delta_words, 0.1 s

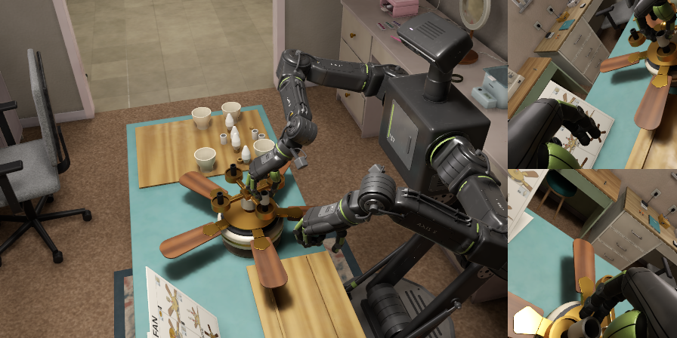R -6 963 1078, 0 100 0, -99 0 -10, 19, tips 15 28 124, 24 61 126, 6 63 125, -10 43 56, -22 42 51. L 118 852 783, 0 100 1, 92 0 -39, 49, tips 15 -15 124, 24 -78 125, 6 -79 126, -9 -40 66, -22 -39 60. Base. Camera 1220, -2 63 78, 100 4 0

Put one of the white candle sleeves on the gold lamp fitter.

R right 1 down 8 near 1 tipaway 0 close 15t501514496i499493498m500493498r500500500l501499500 L right 0 open 1t500501500i500500500m500499500r500500500l500500499 B500500500
